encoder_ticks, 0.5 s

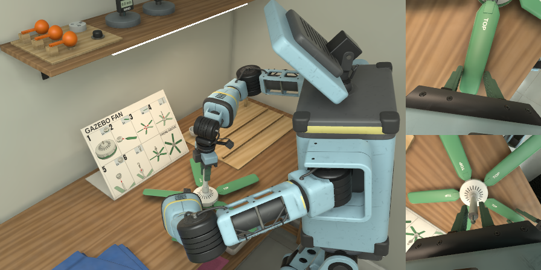R joints 91 19 -96 97 -101 82 -138, 419 -38 133, 1 -1 -100, -61 79 -1, 26. L joints 88 41 -113 99 -102 42 -35, 439 156 27, 11 -33 -94, -99 8 -14, 48. Torso joints 505. Base. Camera 81 1058 1098, 25 -79 -57, -95 -31 0
3083,2260,952,3155,897,2984,483,26,3050,2515,763,3175,887,2520,1653,48,505,0,0,2048

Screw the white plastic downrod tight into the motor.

3078,2260,958,3154,895,2988,556,0,3050,2515,763,3175,887,2520,1653,48,505,0,0,2048
